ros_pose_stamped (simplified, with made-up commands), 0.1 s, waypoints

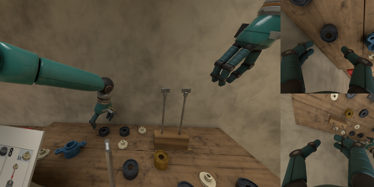R 498 -241 335, 36 14 -92, -37 93 0, 34, tips 0 -26 145, 12 25 147, -12 25 147. L 645 238 73, 24 27 -93, -86 51 -7, 73, tips 0 46 145, 12 -44 147, -12 -44 147. Base. Head 3 17. Camera 201 5 374, 96 5 -29, 5 -100 0
right_pose: {position: {x: 0.4984, y: -0.2411, z: 0.3349}, orientation: {x: -0.186, y: 0.963, z: 0.037, w: 0.192}}
right_gripper: {position: 0.0345}
right_thumb: {thumb_x: 0.0000, thumb_y: -0.0264, thumb_z: 0.1454}
right_index: {index_x: 0.0115, index_y: 0.0253, index_z: 0.1469}
right_middle: {middle_x: -0.0115, middle_y: 0.0251, middle_z: 0.1466}
left_pose: {position: {x: 0.6448, y: 0.2385, z: 0.0728}, orientation: {x: -0.491, y: 0.851, z: 0.060, w: 0.176}}
left_gripper: {position: 0.0732}
left_thumb: {thumb_x: 0.0000, thumb_y: 0.0460, thumb_z: 0.1454}
left_index: {index_x: 0.0115, index_y: -0.0443, index_z: 0.1467}
left_middle: {middle_x: -0.0115, middle_y: -0.0443, middle_z: 0.1467}
base: {forward: 0.0000, left: 0.0000, turn_left: 0.000}
head: {pan: 0.048, tilt: 0.290}

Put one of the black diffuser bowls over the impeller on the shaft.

right_pose: {position: {x: 0.4983, y: -0.2402, z: 0.3345}, orientation: {x: -0.186, y: 0.963, z: 0.039, w: 0.191}}
right_gripper: {position: 0.0350}
right_thumb: {thumb_x: 0.0000, thumb_y: -0.0264, thumb_z: 0.1455}
right_index: {index_x: 0.0115, index_y: 0.0256, index_z: 0.1471}
right_middle: {middle_x: -0.0115, middle_y: 0.0256, middle_z: 0.1468}
left_pose: {position: {x: 0.6416, y: 0.2381, z: 0.0543}, orientation: {x: -0.482, y: 0.856, z: 0.059, w: 0.176}}
left_gripper: {position: 0.0734}
left_thumb: {thumb_x: 0.0000, thumb_y: 0.0457, thumb_z: 0.1450}
left_index: {index_x: 0.0115, index_y: -0.0444, index_z: 0.1467}
left_middle: {middle_x: -0.0115, middle_y: -0.0444, middle_z: 0.1467}
base: {forward: 0.0001, left: -0.0001, turn_left: 0.000}
head: {pan: 0.066, tilt: 0.290}
